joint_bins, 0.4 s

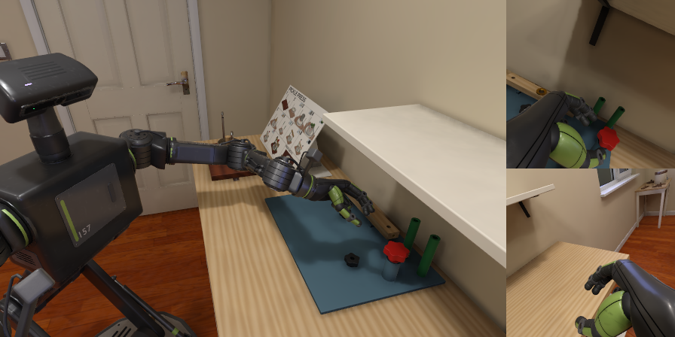R joints 99 81 -82 124 65 -55 106, 504 -273 216, 45 63 -64, 81 -58 -1, 42, tips 15 18 124, 23 75 125, 6 76 125, -10 40 66, -22 39 59. L joints 75 37 -63 93 17 -84 136, 688 235 178, 80 -27 -53, -32 -95 1, 42, tips 15 -19 125, 24 -75 126, 6 -76 125, -10 -41 66, -22 -39 59. Torso joints 348. Base. Camera 670 -388 637, -34 80 -50, 92 38 -1

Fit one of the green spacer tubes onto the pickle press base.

128 128 128 128 128 128 128 111 128 128 128 128 128 128 128 128 128 128 128 128 128 128 128 111 136 135 79 117 206 125 112 128 128 128 128 128 128 128 128 128 128 128 128 128 128 128 128 128 128 128
